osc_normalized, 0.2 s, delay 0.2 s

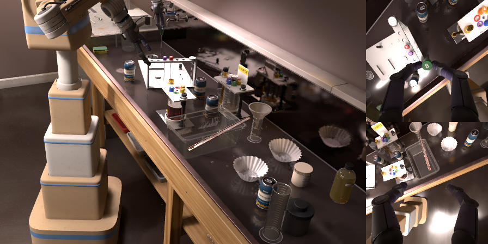R 414 -421 487, 54 17 -82, 3 -98 -18, 84, tips 0 -51 146, 0 50 146. L 468 231 387, 20 -5 -98, -25 -97 0, 16, tips 0 17 145, 0 -16 146. Base. Camera 451 -1907 1059, 7 86 -50, 100 -4 7

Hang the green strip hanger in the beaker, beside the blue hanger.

[-0.005, 0.021, 0.008, -0.006, -0.003, 0.000, -0.34, 0.000, 0.000, 0.000, 0.000, 0.000, 0.000, -0.005, 0.019, -0.002, -0.004, -0.001, 0.000, 0.99, 0.000, 0.000, 0.000, 0.000, 0.000, 0.000, 0.020, -0.050, -0.009]
